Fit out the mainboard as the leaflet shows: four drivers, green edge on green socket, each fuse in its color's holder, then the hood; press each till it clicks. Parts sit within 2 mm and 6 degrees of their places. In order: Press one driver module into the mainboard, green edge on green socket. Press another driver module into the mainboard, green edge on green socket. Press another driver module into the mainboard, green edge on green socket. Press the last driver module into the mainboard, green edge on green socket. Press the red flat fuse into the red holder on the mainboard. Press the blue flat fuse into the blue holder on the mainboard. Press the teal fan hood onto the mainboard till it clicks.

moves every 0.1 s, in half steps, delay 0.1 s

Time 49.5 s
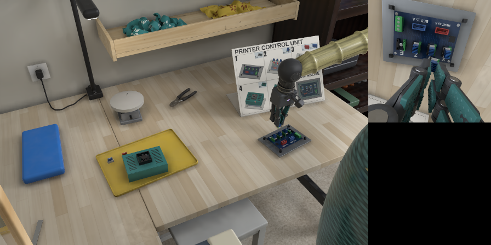C538 R588719526495600505410498457008e704627534

R557512527492484491500
R539514518497490495500
R525514511500494498500
R511510506
hold
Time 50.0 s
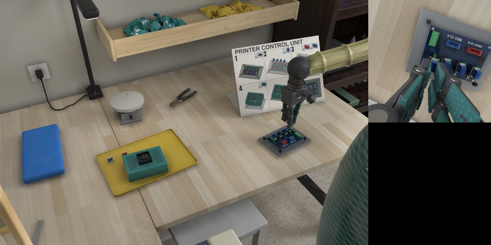C538 R600723531499600500415499447008e717636530

hold
hold
R500508500
R500518500
R500520500
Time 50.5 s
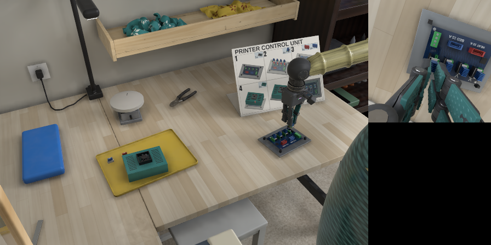C538 R600724531500600500415500447008e717636530

R500516500
R498510500
R498506500
R500506500
R500508498
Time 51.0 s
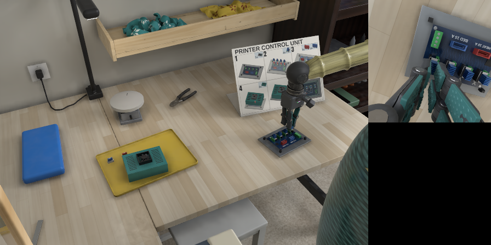C538 R600728531500600500415500447008e716636531

R500510498
R500512500
R500516500
R500520498
R500522498
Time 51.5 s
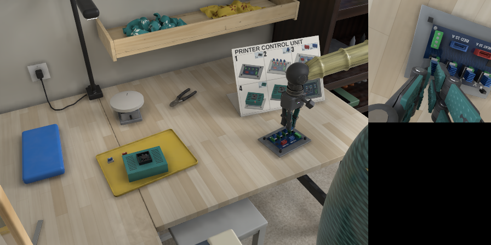C538 R600729531500600500415500447008e715636531

R500522498
hold
hold
R500512500e500510500
R500506500e504510499
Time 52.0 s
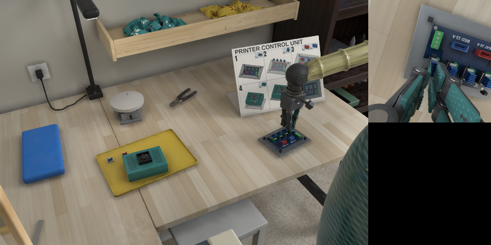C538 R600730531500600500415500447008e715636531

R500502498e506508499
R500498498
hold
hold
R500498500500498500510
R500498500500498500509
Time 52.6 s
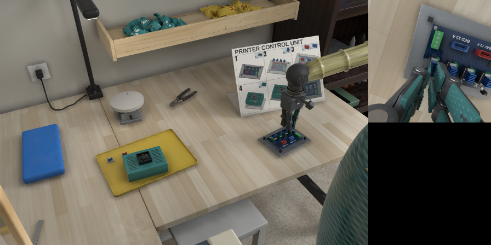C538 R600730531500600500415500447008e716638531

hold
hold
R500492498
R500480498
R485472495502504500503
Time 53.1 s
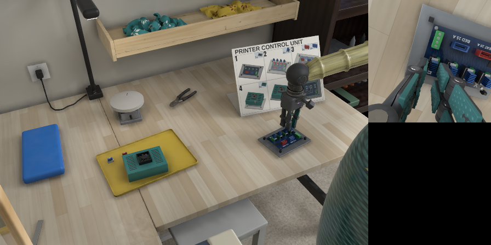C538 R600729531500600500416500446017e716638531

R457466491502510502500
R426470487507516505500
R404478483512522510500
R398484481515526515500
R398486481517526521500
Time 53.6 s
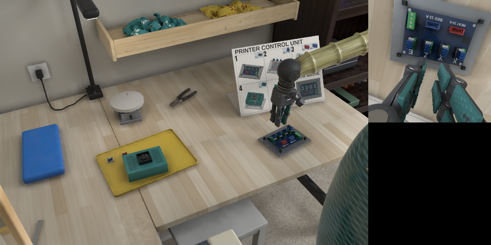C538 R586722529497600506410500457020e702627535

R400490480515526523500e416472518
R398492481514526526500e415480516
R396494481507528525500e409484513
R391494478500530520500e401486513
R389496477494532518500
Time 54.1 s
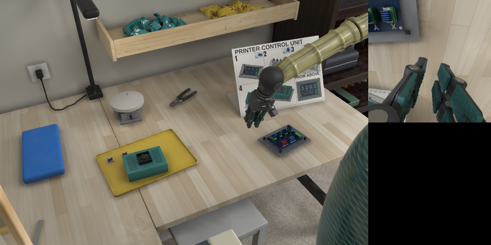C538 R558719525481596521403486480020e677618540

R391496478491532516500
R392496480489532515500
R392496480489532515500
R390498480488532513500e403508498
R390498480486532513500
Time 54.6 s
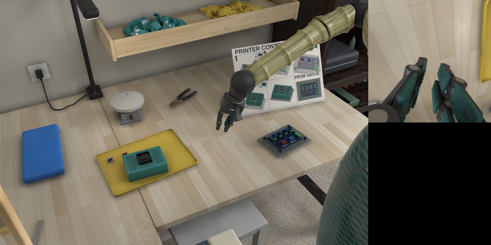C538 R528718519475595521405472511020e648616541

R391500478486534513500
R391500478488534513500
R389500478488532513500
R390502480486532513500
R390502482486532509500e410526478
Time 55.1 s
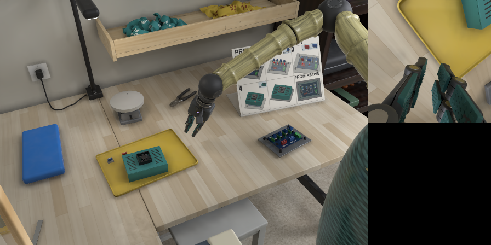C538 R498718514471594518416466543020e621618538

R392502480485530505500e406528473
R393504480485530497500e401530466
R398504481483528489500
R404506481482526483500
R408508483483524479500
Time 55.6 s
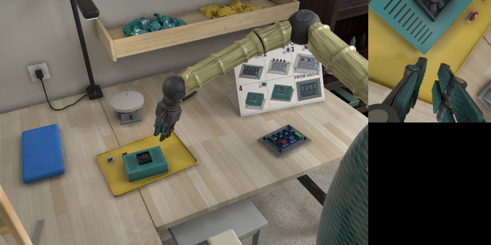C538 R469719509477596512432475569020e594626530

R410506482485524479500
R412510482488522480500
R421510484490518484500
R434512487496516489500
R449514490499512494500
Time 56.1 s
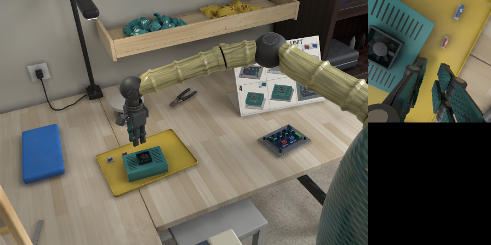C538 R445721504497600500446498584020e565638512

R466516495502508498500
R483514497
R494506499
R500500498500500502500
hold
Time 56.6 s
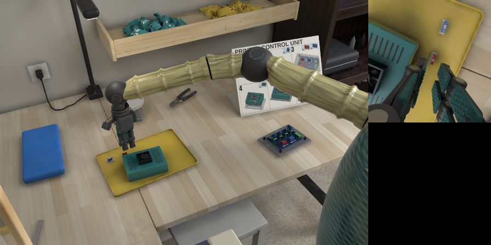C538 R437725503501600500452500588020e555643503

R500500502
hold
R500500502
R500500502
R500500502
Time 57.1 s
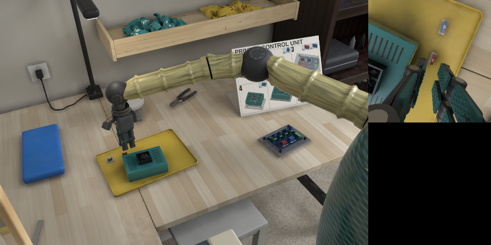C538 R437725503500600500452500588020e555643503

hold
hold
R502512500
R502524500500502500500
R500530500
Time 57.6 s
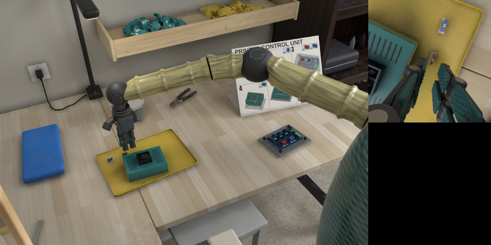C538 R437727503500600500452500588020e556644503

R500526500
R500522498
R500518500
R500514500
R500508500
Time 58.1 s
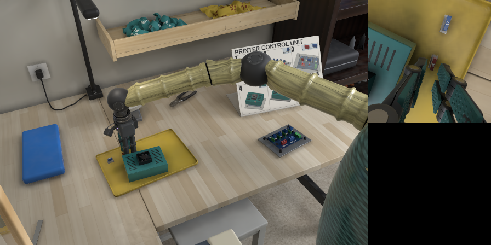C538 R437733503500600500453500588020e555648503

hold
hold
R500500500500500500480
hold
hold
hold
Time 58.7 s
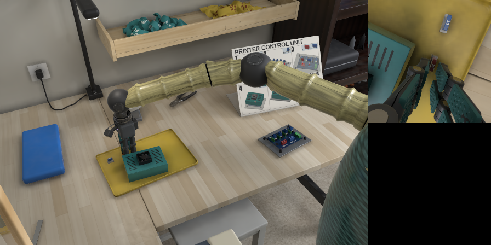C538 R437734503500600500453500588004e555648503

hold
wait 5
R499498496
hold
hold
hold
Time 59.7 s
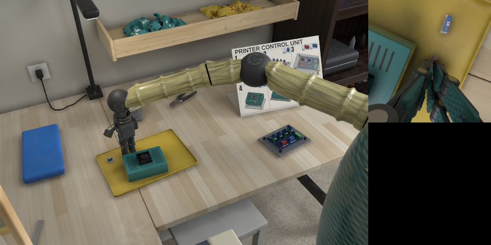C538 R437734503500600500453500588004e555648503

R502488500
R504474499
R517460503500500502500
R535454509501500504500
R565458517504500511500
R588468520508500519500
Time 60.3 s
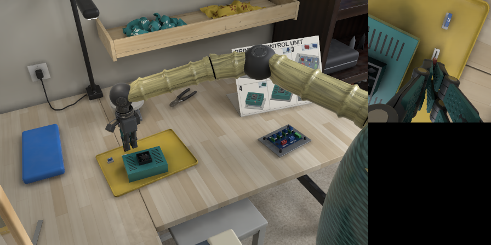C538 R441726504498600501453498588004e560642507

R600474520509498525500
R602480519512498526500
R604486517513500524500
R606488516511500522500
R606490516509498514500
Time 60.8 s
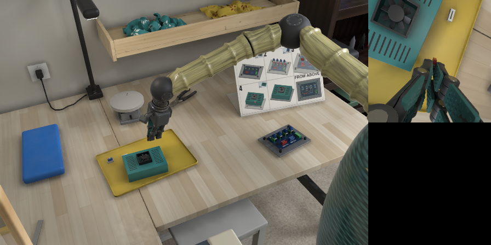C538 R466720509476596512455478586004e591625528

R606492516508498507500
R605492515
R605494513501500496500
R607496512503500493500
R605498513
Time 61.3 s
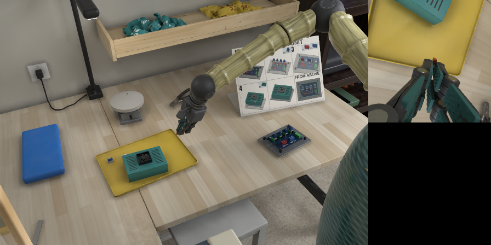C538 R495717512469593518456469584004e619617537

R604498511503500493500e592494517
R606498508
R606500506503500493500
R606500506503500493500
R606500506503500493500
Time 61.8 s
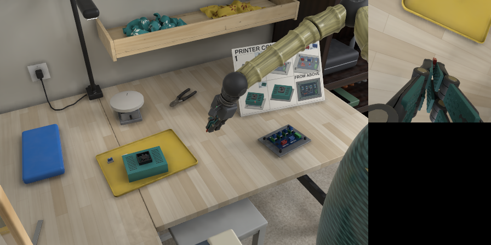C538 R524717514472594520454469583004e645614541

R608502506500500492500
R607502504500500490500e596514500
R607504502498500488500
R606504500492500483500
R608506498487500478500
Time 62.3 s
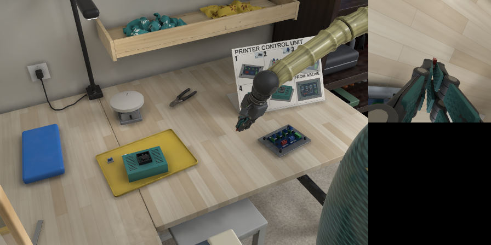C538 R553717515478595520452471583004e672617541

R605506496483500477500
R604508496481500477500
R597510496483498479500
R587512496486498484500e576540484
R573510495489500488500e566540484
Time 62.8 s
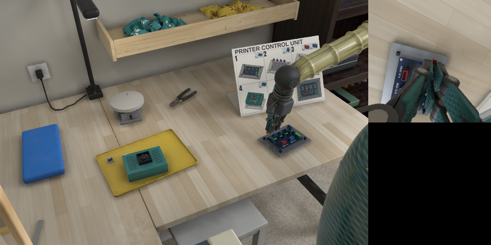C538 R582719513494600506448492585004e696624536

R558512496
R538516498497500495500
R522516499
R510510500
hold
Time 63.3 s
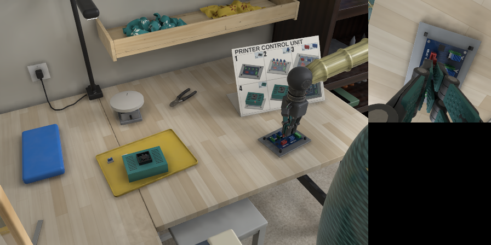C538 R595723512500600500448500585004e710632533

hold
hold
hold
hold
R498508500
R496518501
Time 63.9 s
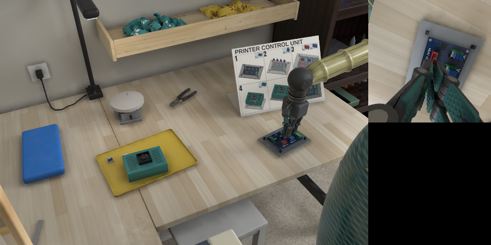C538 R596723512500600500448500585004e710632533

R496520501
R498516500
R500512498
R500508498
R500506500
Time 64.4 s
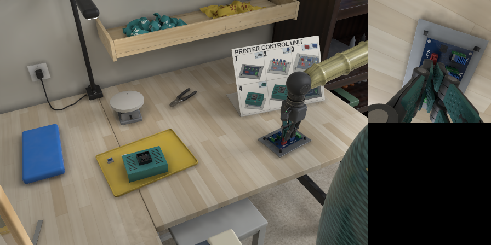C538 R596728512500600500448500585004e708633534

R500506500
R500508498
R500512498
R500514500
R500516500
